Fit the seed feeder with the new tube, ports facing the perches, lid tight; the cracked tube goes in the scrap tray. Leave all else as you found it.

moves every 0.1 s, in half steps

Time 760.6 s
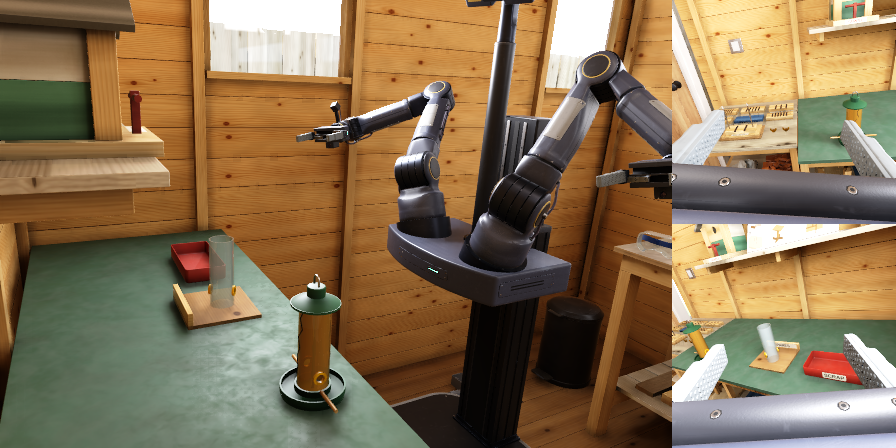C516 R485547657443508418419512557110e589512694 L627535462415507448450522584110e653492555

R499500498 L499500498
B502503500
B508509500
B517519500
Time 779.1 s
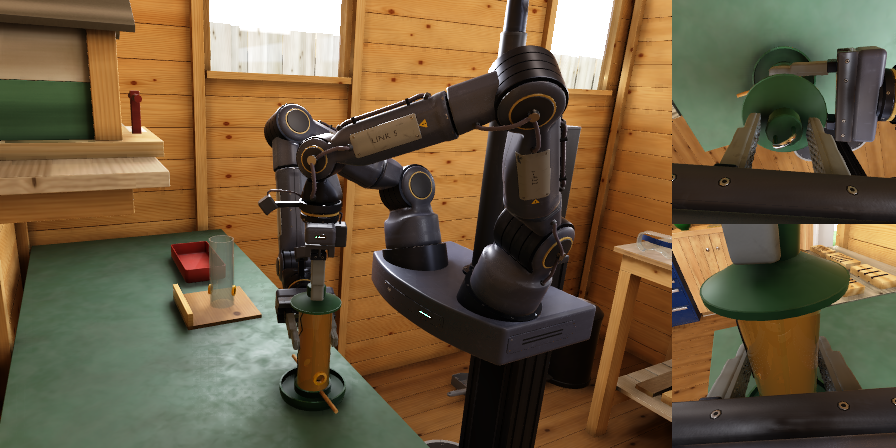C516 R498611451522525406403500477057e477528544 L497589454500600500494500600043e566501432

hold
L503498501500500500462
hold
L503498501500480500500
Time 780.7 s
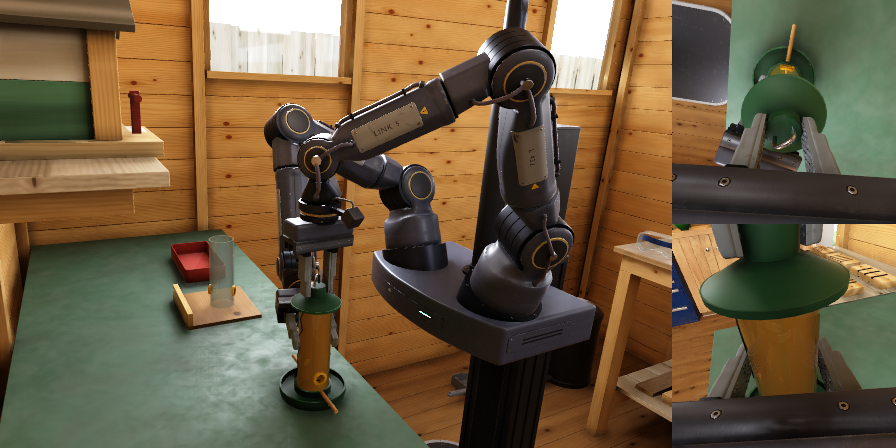C516 R498611451522525406403500477057e477528544 L497589454500600500421500439032e565493445

L503498501500380500500
L503498501500380500500
L503498501500382500500
L503498501500382500500
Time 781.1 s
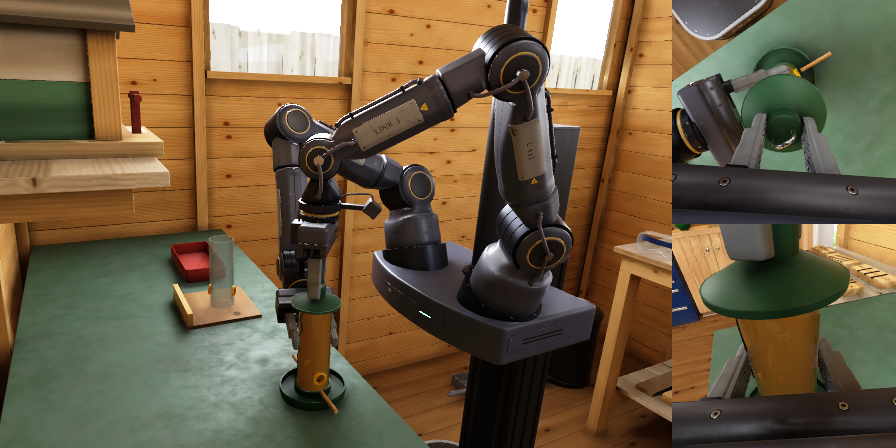C516 R498611451522525406403500477057e477529544 L497589454500600500494500400032e565491450

L503498501500384500500
L503498501500384500500
L503498501500382500500
L503498501500380500500
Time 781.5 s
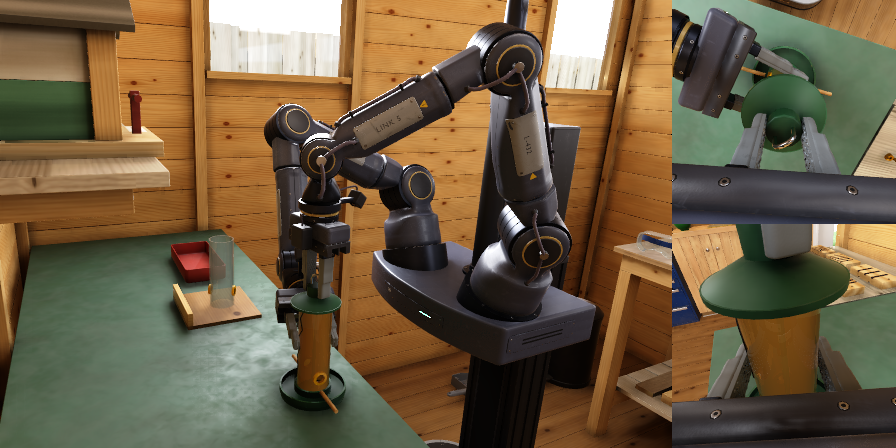C516 R498611451522525406403500477057e477529544 L497589454500600500570500428032e564489456

L503498501500382500500
L503498501500382500500
L503498501500382500500
L503498501500382500500
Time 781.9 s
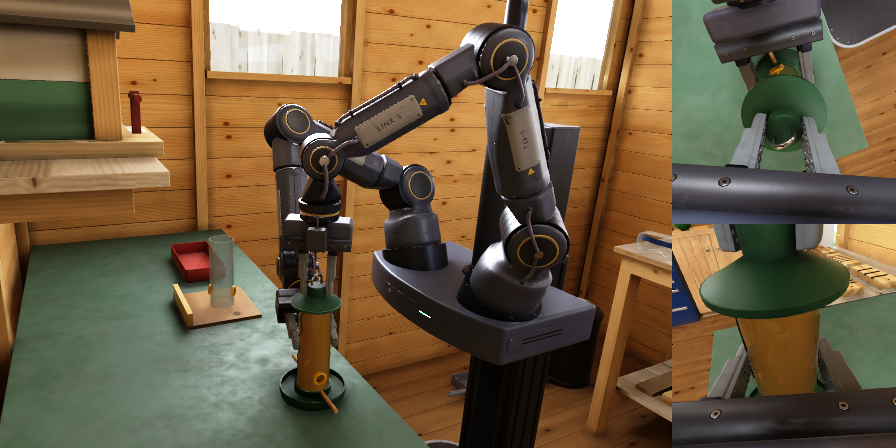C516 R498611451522525406403500477057e477529544 L497589454500600500600500503032e563488462

L503498501500380500500
L503498501500382500500
L503498501500384500500
L503498501500382500500
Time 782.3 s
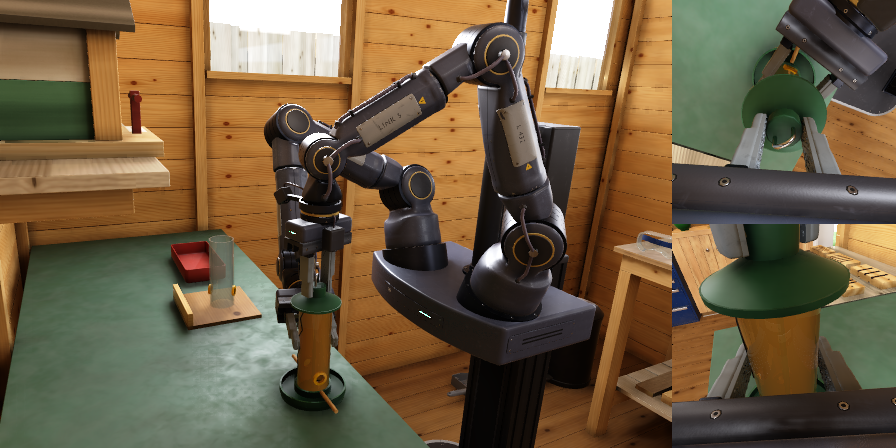C516 R498611451522525406403500477057e477529544 L497589454500600500564500577032e562488469

L503498501499382498500
L503498501499388498500e483506553
L503498501499396498500e477512573
L503498501500424500500e476514571
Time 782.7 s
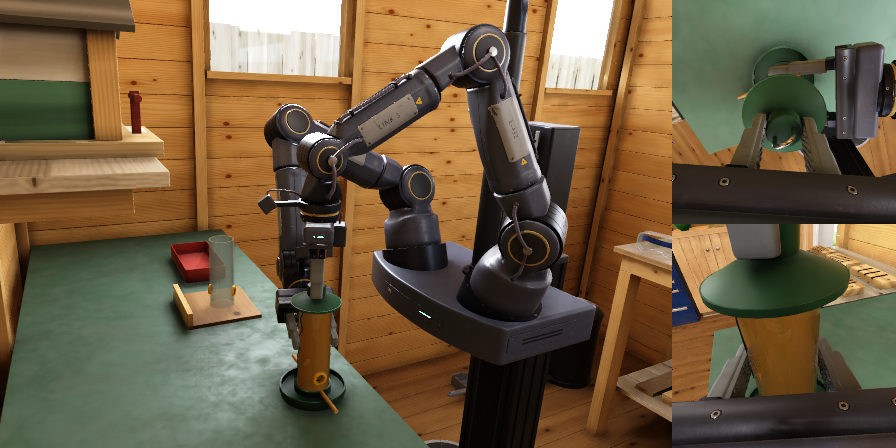C516 R498611451522525406403500477057e477529544 L497589454500600500490500600032e559489480

L503498501498464501500
hold
hold
L502498499499500498511
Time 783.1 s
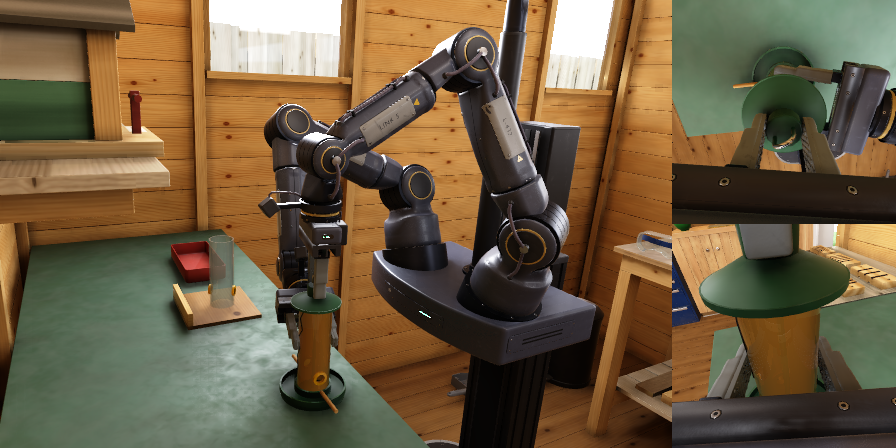C516 R498611451522525406403500477057e477529544 L497589454500600500474500597032e557490485

hold
hold
hold
hold
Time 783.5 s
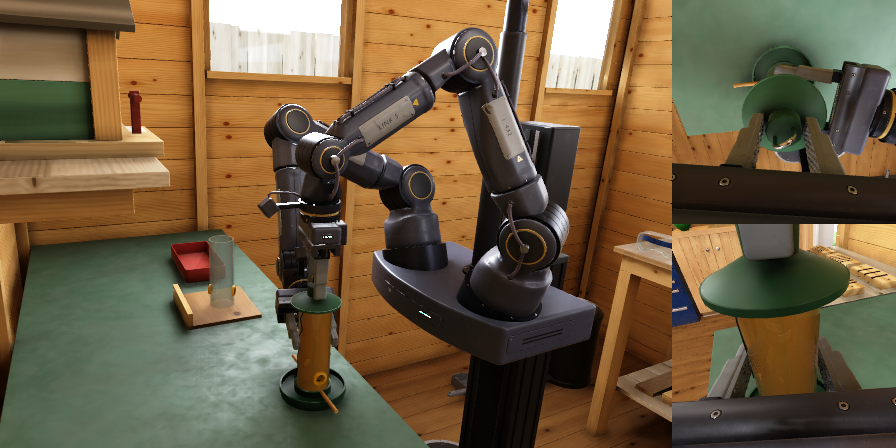C516 R498611451522525406403500477057e477529544 L497588454500600500474500597043e557490485

hold
L503500501500506500500
L503500501500534500500e499502506
L503498501500568500500
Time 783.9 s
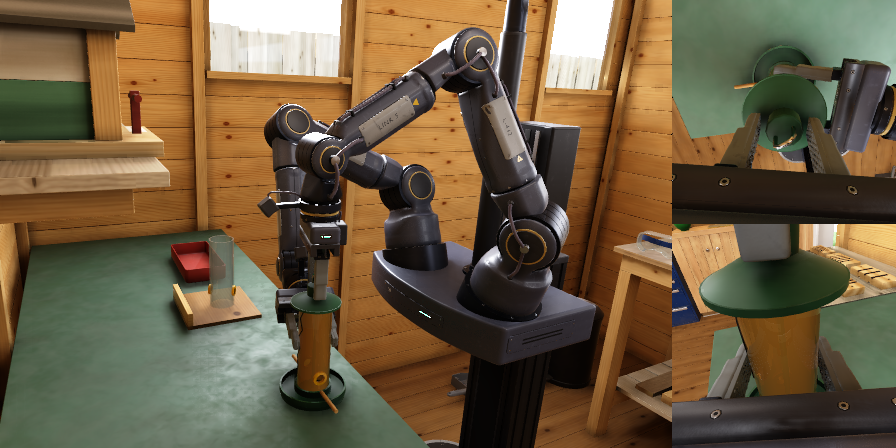C516 R498611451522525406403500477057e477529544 L497588454500600500483500599043e557490486

L501498502500594500500
L502498499501608502500
L502500499501614502500
L502500499500614500500
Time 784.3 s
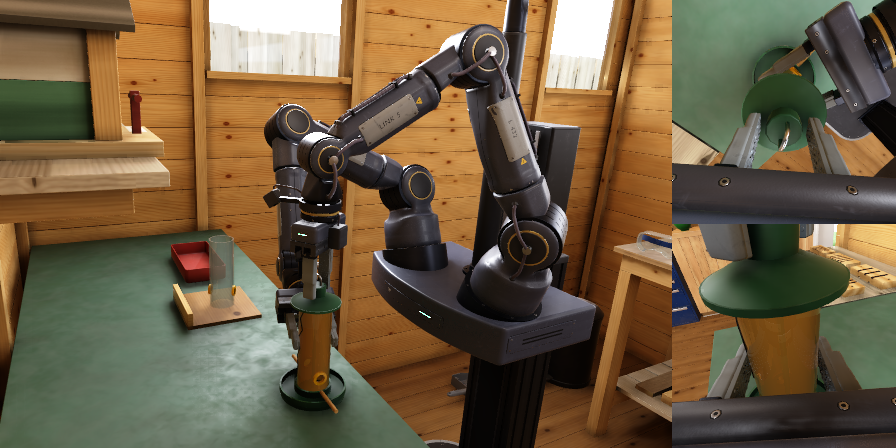C516 R498611451522525406403500477057e477529544 L497588454500600500552500585043e560488478

L501498502500616500500
L501498502500618500500
L503498501500616500500
L503500501500618500500
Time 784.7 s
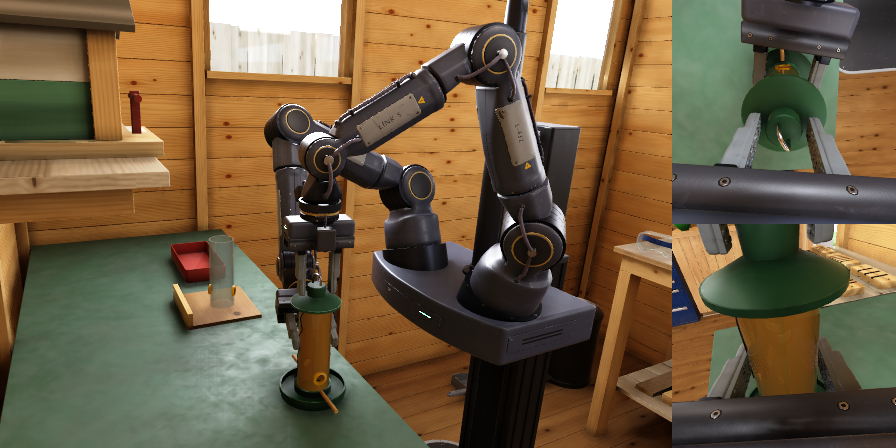C516 R498611451522525406403500477057e477529544 L497588454500600500598500521043e562488469

L503500501500618500500
L500500500500614500500
L501498502500614500500
L501498502500616500500
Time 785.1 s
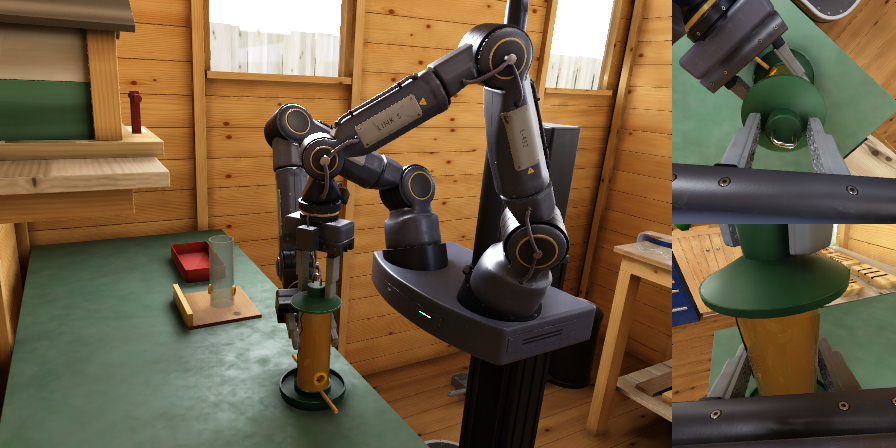C516 R498611451522525406403500477057e477529544 L497589454500600500587500450043e563488462

L503498501500614500500
L502500499500616500500
L502500499500614500500
L503498501500614500500
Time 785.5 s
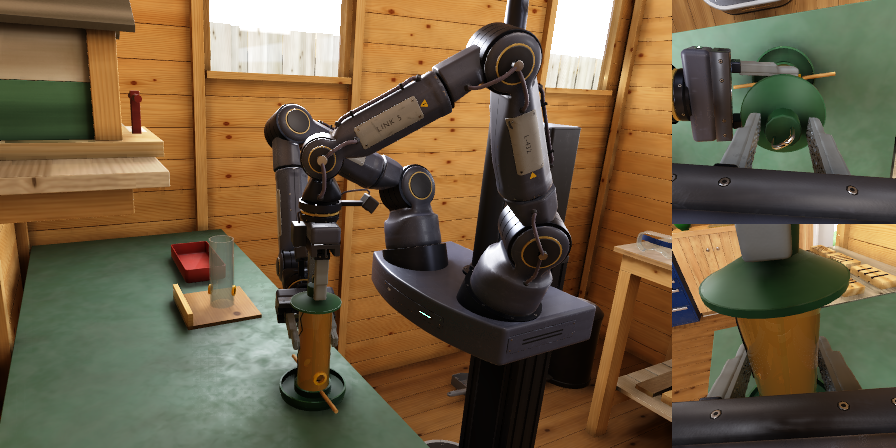C516 R498611451522525406403500477057e477529544 L497589454500600500514500401043e564490455

L501498502500618500500
L501498502500618500500
L501500502500616500500
L503500501500618500500
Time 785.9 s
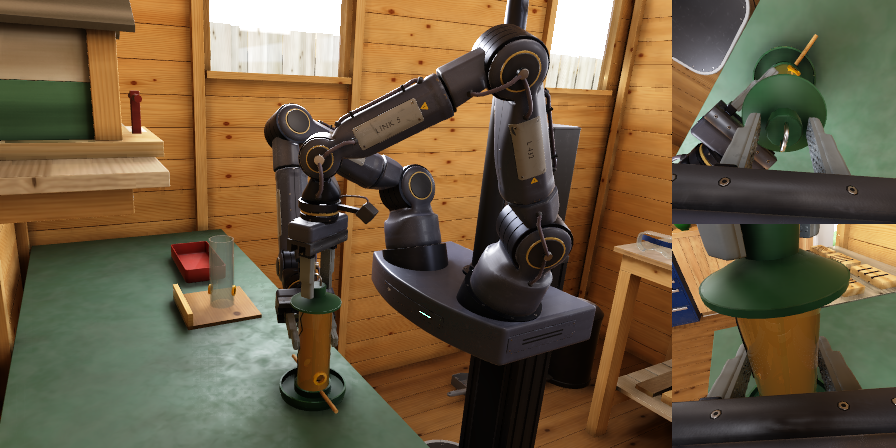C516 R498611451522525406403500477057e477529544 L497588454500600500445500417043e565491450

L502500499500616500500
L502498499500616500500
L501498502500616500500
L501498502500616500500
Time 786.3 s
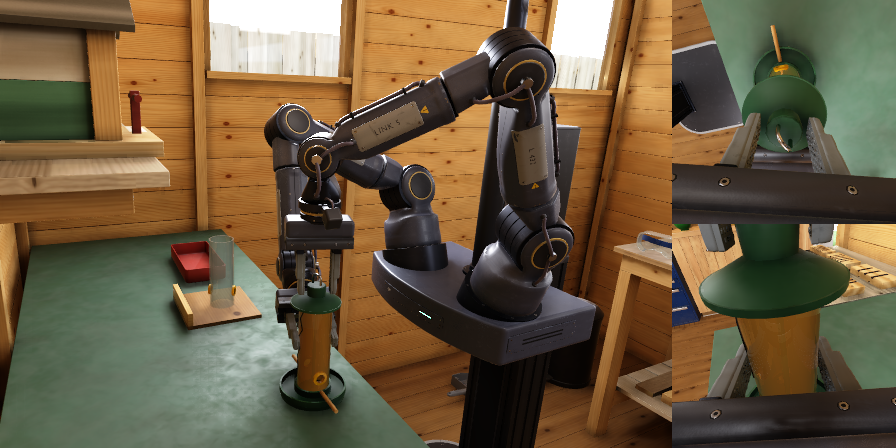C516 R498611451522525406403500477057e477529544 L497588454500600500400500494043e566493444

L501500502500614500500
L503500501500618500500
L501500502500616500500
L501500502500614500500
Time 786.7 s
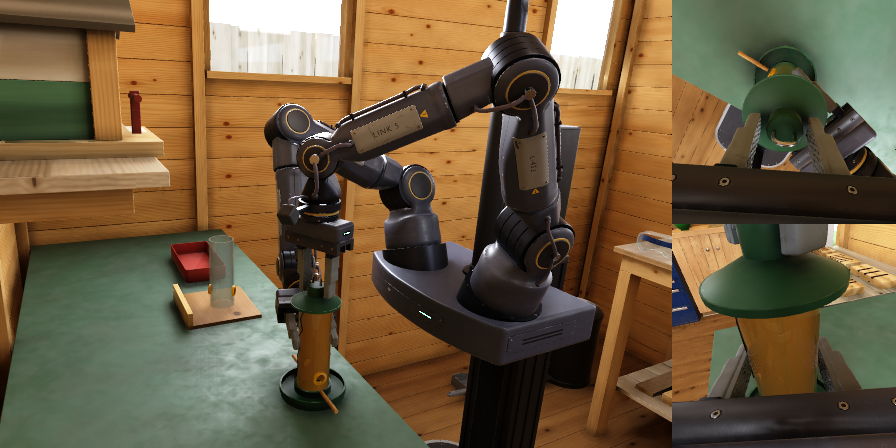C516 R498611451522525406403500477057e477529544 L497588454501600500427501568043e566496440

L500498500500608500500
L503498501501590502500
L503498501501556502500
L503500501500522500500
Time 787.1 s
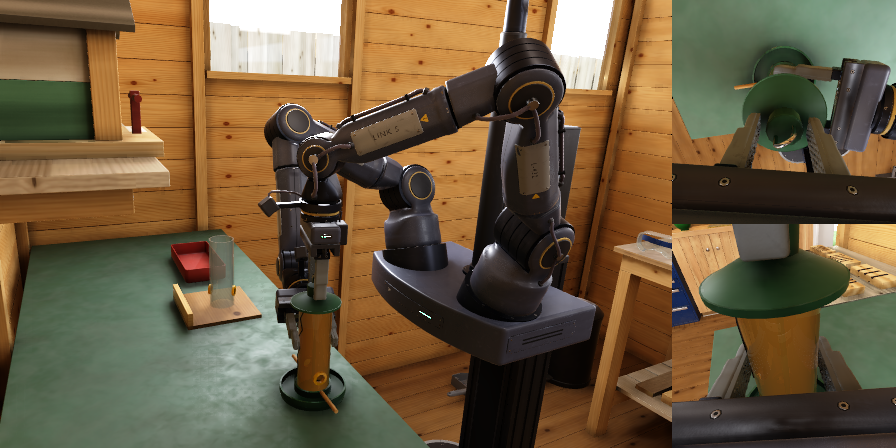C516 R498611451522525406403500477057e477528544 L497588454500600500478500598043e566498436

hold
L501500502500500500460
L500498500500500500460
L500498500500500500460
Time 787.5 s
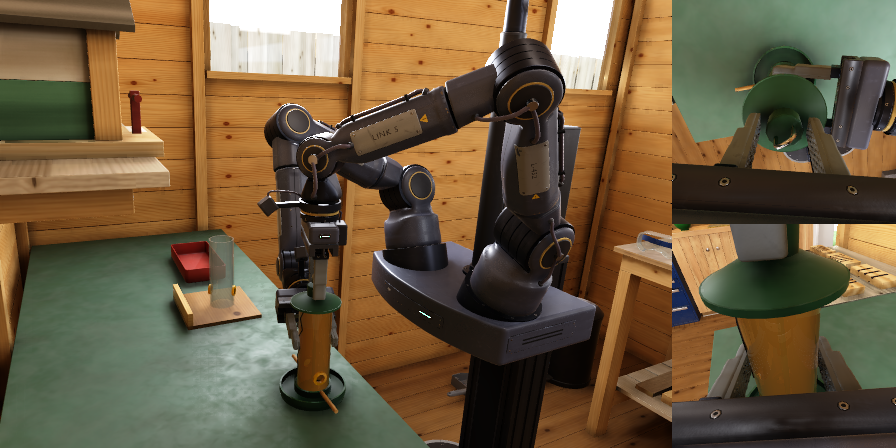C516 R498611451522525406403500477057e477529544 L497588454500600500482500598043e566498436

hold
hold
L503500501500500500467
L503500501500494500500
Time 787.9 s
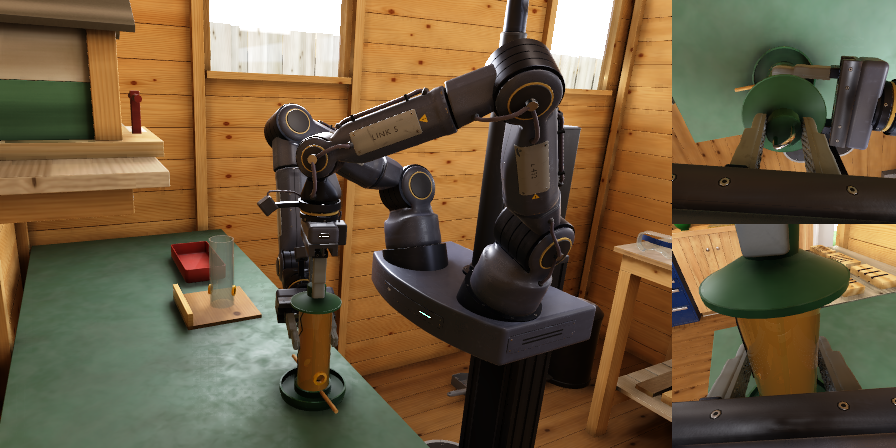C516 R498611451522525406403500477057e477529544 L497588454500600500482500598032e566498436

L503500501500464500500
L503500501500430500500
L503500501500404500500
L503500501500390500500
